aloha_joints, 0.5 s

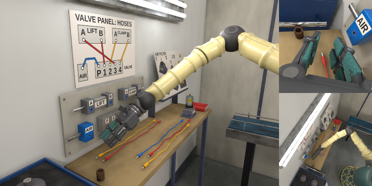R joints 120 28 38 96 20 -13 89, 872 -8 104, 37 72 -59, 89 -46 0, 32. Torso joints 628. Camera 382 558 485, 50 -83 -24, -86 -51 0
[2.093, 0.488, 0.670, 1.684, 0.349, -0.224, 1.545, 0.29, 0.628]

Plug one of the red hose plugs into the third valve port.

[1.856, 0.611, 0.868, 1.498, 0.243, -0.574, 1.332, 0.29, 0.630]
